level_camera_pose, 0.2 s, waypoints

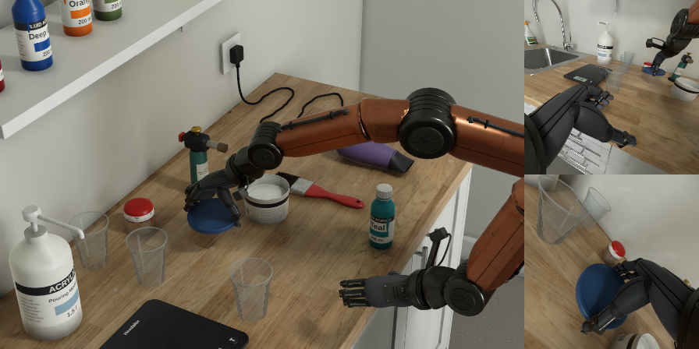R -120 1014 1417, -8 100 -2, -89 -6 45, 81, tips 13 -18 99, 18 95 102, 3 96 103, -10 92 101. L 164 987 1172, -20 57 80, 97 -1 25, 72, tips 13 3 105, 18 -82 105, 3 -81 105, -11 -82 102. Camera 1085, -1 54 84, 100 2 0
R470753604492600498411494545081t500500500i500500500m500500500r500500500 L541747543480557580597499525072t500500500i500500500m500500500r500500500

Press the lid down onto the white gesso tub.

R483740607492600500421494561081t497505501i500493503m500493501r500498501 L541747543480557580597499525073r500501500
